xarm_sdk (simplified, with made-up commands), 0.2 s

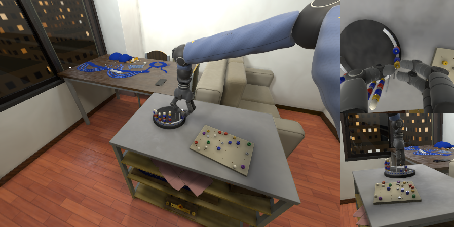R 838 -4 87, 2 -1 -100, -40 -91 0, 5, tips 0 -16 158, 15 15 161, -15 9 158. Base. Camera 143 5 623, 78 7 -62, 9 -100 0
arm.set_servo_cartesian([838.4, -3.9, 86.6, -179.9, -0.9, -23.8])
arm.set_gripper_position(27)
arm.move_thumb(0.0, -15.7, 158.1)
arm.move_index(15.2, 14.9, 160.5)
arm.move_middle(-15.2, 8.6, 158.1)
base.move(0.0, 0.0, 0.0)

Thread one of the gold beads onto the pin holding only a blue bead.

arm.set_servo_cartesian([839.1, -3.8, 66.5, -179.8, -1.0, -23.8])
arm.set_gripper_position(0)
arm.move_thumb(0.0, -11.6, 155.9)
arm.move_index(15.2, 8.9, 157.4)
arm.move_middle(-15.2, 9.1, 158.2)
